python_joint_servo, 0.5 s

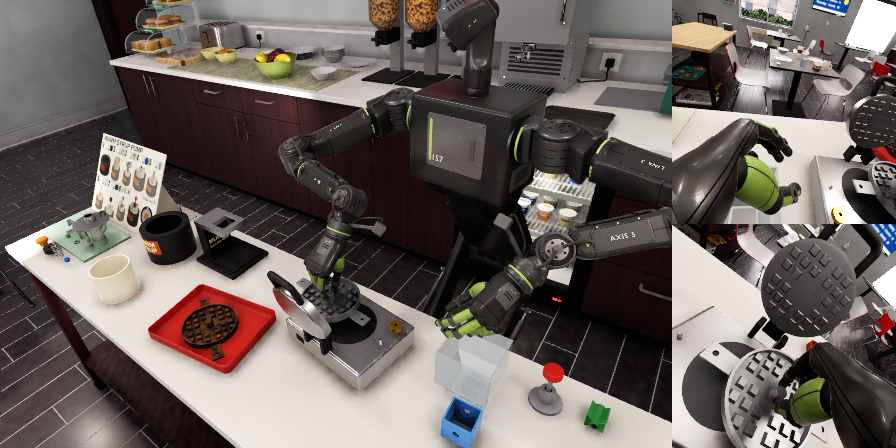R joints 73 31 -87 109 38 -80 78, 496 -57 917, 1 0 -100, 100 6 1, 3, tips 14 35 125, 15 62 125, 7 45 63, -10 42 56, -22 41 51. L joints 81 85 -99 130 36 -29 112, 450 236 1000, 26 -69 -68, -94 -35 0, 35, tips 15 -22 124, 24 -71 126, 6 -72 126, -10 -40 66, -22 -39 60. Torso joints 442. Base. Camera 991 568 1626, -54 -64 -54, -72 69 -8
right.servo_j([1.275, 0.533, -1.511, 1.908, 0.664, -1.405, 1.360])
right.gripper.move(0.003)
right.move_thumb(0.014, 0.035, 0.125)
right.move_index(0.015, 0.062, 0.125)
right.move_middle(0.007, 0.045, 0.063)
right.move_ring(-0.010, 0.042, 0.056)
right.move_little(-0.022, 0.041, 0.051)
left.servo_j([1.419, 1.490, -1.721, 2.270, 0.628, -0.499, 1.955])
left.gripper.move(0.035)
left.move_thumb(0.015, -0.022, 0.124)
left.move_index(0.024, -0.071, 0.126)
left.move_middle(0.006, -0.072, 0.126)
left.move_ring(-0.010, -0.040, 0.066)
left.move_little(-0.022, -0.039, 0.060)
torso.move(0.442)
base.move(0.000, 0.000, 0.000)

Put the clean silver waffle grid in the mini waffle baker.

right.servo_j([1.259, 0.354, -1.529, 1.787, 0.627, -1.448, 1.419])
right.gripper.move(0.000)
right.move_thumb(0.017, 0.055, 0.118)
right.move_index(0.018, 0.044, 0.119)
right.move_ring(-0.011, 0.042, 0.056)
left.servo_j([1.418, 1.489, -1.721, 2.272, 0.625, -0.499, 1.957])
left.move_little(-0.021, -0.039, 0.060)
